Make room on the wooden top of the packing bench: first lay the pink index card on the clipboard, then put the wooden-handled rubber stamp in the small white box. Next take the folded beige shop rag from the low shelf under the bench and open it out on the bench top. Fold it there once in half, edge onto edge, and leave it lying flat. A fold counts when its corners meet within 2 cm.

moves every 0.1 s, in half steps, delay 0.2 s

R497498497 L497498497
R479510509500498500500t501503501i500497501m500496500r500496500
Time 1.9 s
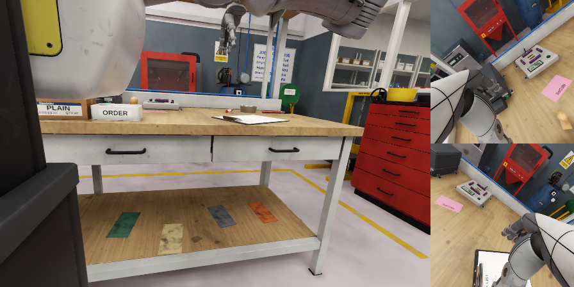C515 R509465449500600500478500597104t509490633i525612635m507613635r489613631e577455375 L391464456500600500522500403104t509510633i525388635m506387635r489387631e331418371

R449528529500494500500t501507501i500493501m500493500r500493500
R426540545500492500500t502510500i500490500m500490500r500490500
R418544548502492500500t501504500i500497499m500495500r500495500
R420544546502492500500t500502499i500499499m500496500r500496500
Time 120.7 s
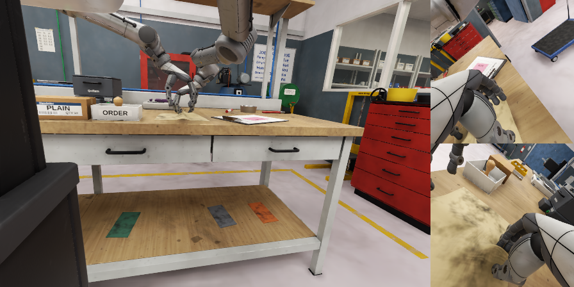C515 R466530485499600500402499478031t515530634i525575635m507578635r489572631e515466412 L469517439501600500403501477057t513486634i525413636m506412635r489412631e371440393

hold
L498504509t500501500i500498500m500499500r500498500
R501504496t498491502i500507501m500506501r500508501 L496508521t499505500i500495500m500495500r500495500
R503504497t497480502i500518501m500516501r500519501 L497510525t499508500i500492500m500492500r500492500
Rt496475500i500524500m500520500r500525500 L497510525t499507500i500493500m500493500r500493500
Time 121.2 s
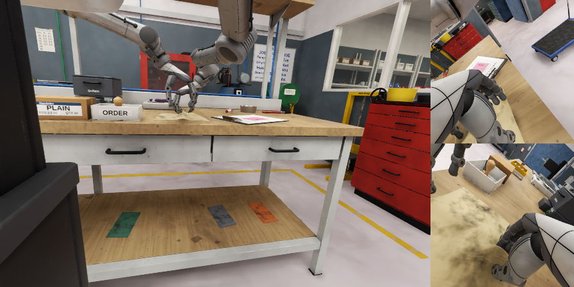C515 R466530485498600500402498478031t515529633i525574635m507578635r489571631e515466412 L469518441501600500403501477059t512487634i525411636m506411635r489411631e371440393

Rt496477499m500517499r500519499 L497512525
R503506495t497482498i500508499m500511499r500511499 L497510525
Rt498488498m499507499 L497510525e526514498
L497508523
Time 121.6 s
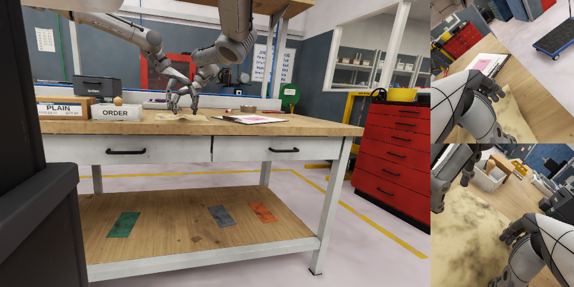C515 R467530485499600500402499478077t511505634i525598636m507598635r489598632e515466412 L468521447501600500403501477074t511494634i525404636m506404635r489403631e375444393

R501502496m500504500 L497504513
R501502496t500499501m500501501r500499500
Rt500508501i500497500m500497501r500496500
R503502495t501514502i500494501m500495501r500495500
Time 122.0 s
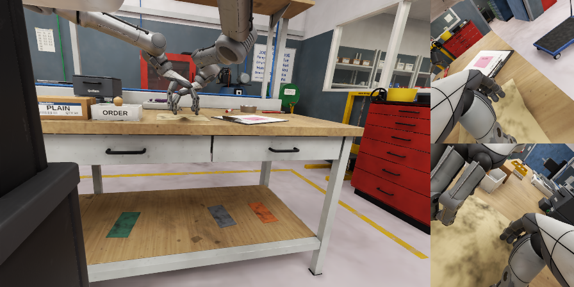C515 R467531486498600500403498478086t510498633i525600635m506602634r489600632e515466412 L468523451501600500403501478075t511494634i525403636m506404635r489403631e378446393

R503502495t501520501i499491501m500494501
Rt501516500m500494500r500497500
R499504494t500508500i500497500r500497500
R501504494t499503499i500498499m500496499r500494500
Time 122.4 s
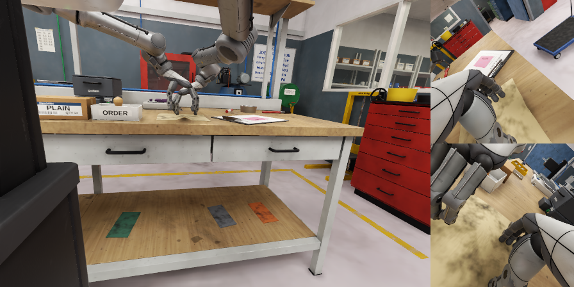C515 R468530486499600500402499478068t512510635i524592636m506597636r489595631e515466412 L468523451501600500403501477075t511494634i525403636m506404635r489403631e378446393

Rt499501499m500496500r500493500
R501504496i500498499m500496500r500494500 L499498496
Rt500501500i501498500m500496500r500495500
Rr500496500
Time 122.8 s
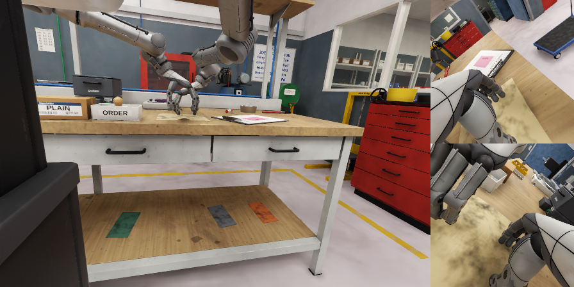C515 R468530486499600500403499478061t513514634i524589636m506592635r489588631e515466412 L468523451501600500403501477075t511494634i525403636m506404635r489403631e378446393

Rm500497500
Ri500499500r500498500
Rr500498500
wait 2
Rt499494501i500506501m500505501r500507501
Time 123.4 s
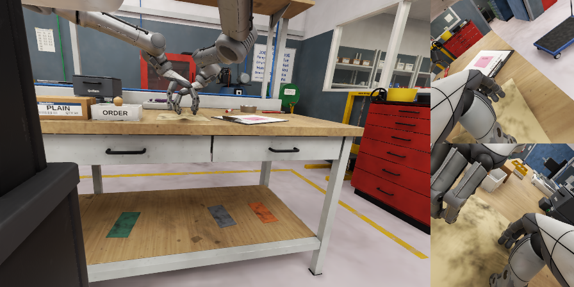C515 R468530486499600500402499478057t513515634i525587636m506588635r489582632e515466412 L468523451501600500403501477075t511494634i525403636m506404635r489403631e378446393

Rt497483501i500517501m500516501r500518501
Rt496477499i500520500m500523500r500524500
Rt497480497i500518498m500520499r500519499
Rt498485496m501517499r500513499
Rt498488497m501514499r500507499
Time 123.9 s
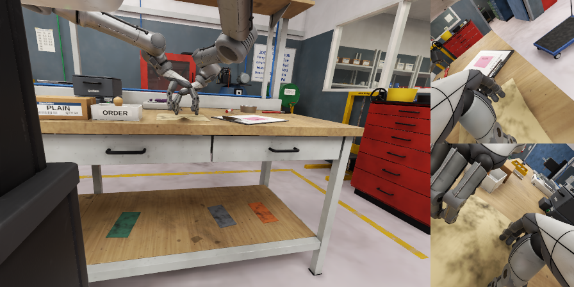C515 R468530486499600500402499478085t510501635i525603637m506601636r489600633e515466412 L468523451501600500403501477075t511494634i525403636m506404635r489403631e378446393

Rt499495499
Rt500502501
Rt501505502m499500500
Rt501505502m500499500
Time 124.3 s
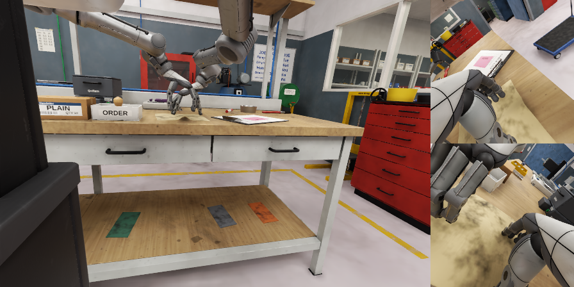C515 R469531486498600500402498478104t508485631i525613635m507618634r489613631e515466412 L468523451501600500403501477075t511494634i525403636m506404635r489403631e378446393

R499500496m500497500
Rt501504501m500496500
R501500496t501504501m500496501
R501500496m500496501
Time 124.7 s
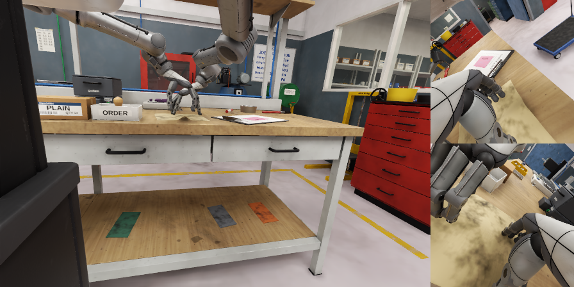C515 R469531486498600500402498478104t509488633i525613635m507618634r489613631e515466412 L468523451501600500403501477075t511494634i525403636m506404635r489403631e378446393

hold
R499500496m499496501
hold
R501500496
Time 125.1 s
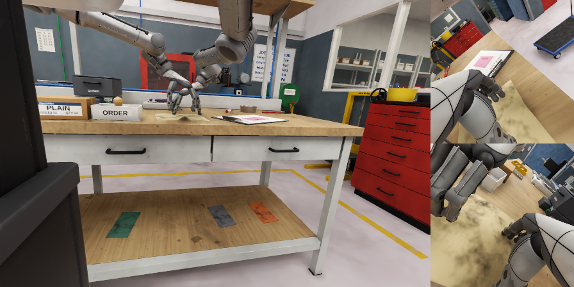C515 R469531486498600500403498478104t509490633i525613635m507615635r489613631e515466412 L468523451501600500403501477075t511494634i525403636m506404635r489403631e378446393

Rm500497501
R499500496
hold
hold
